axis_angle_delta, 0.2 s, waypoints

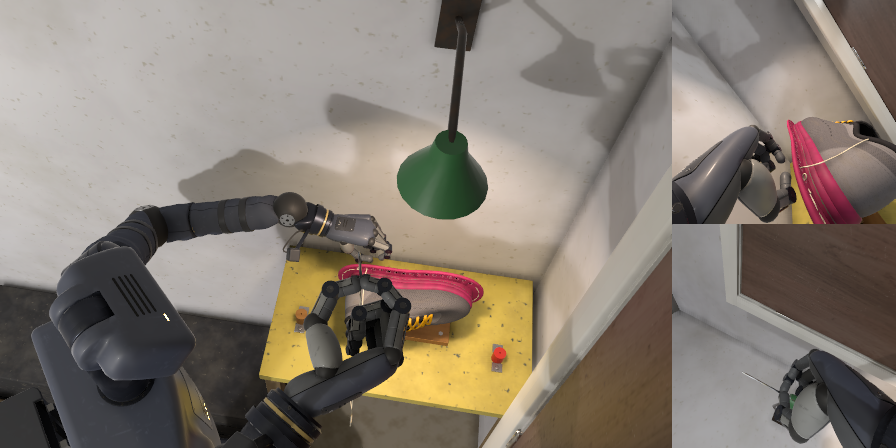R 307 -187 919, 53 80 27, 83 -55 2, 0, tips 17 39 106, 20 51 108, 7 45 63, -10 43 57, -22 41 52. L 586 152 210, 39 -39 -83, -65 53 -55, 5, tips 17 -33 107, 18 -62 108, 7 -43 74, -10 -40 66, -21 -39 60. Base. Camera 119 -448 1487, 28 47 -83, 87 -50 1

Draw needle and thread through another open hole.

right position: 3.0 4.0 -8.6; rotation: -0.78 0.63 -0.01 12.7; gripper: 0.0; thumb: 0.2 1.1 -0.7; index: 0.2 -1.1 -0.8; middle: 0.0 0.0 0.0; ring: 0.0 -0.1 0.1; little: 0.1 0.0 0.1
left position: 0.0 0.0 0.0; gripper: 0.5; thumb: -0.1 0.1 0.1; index: 0.0 0.0 0.0; middle: 0.0 -0.1 0.0; ring: 0.0 0.0 -0.1; little: 0.1 0.0 -0.1
base: 0.0 0.0 -0.1
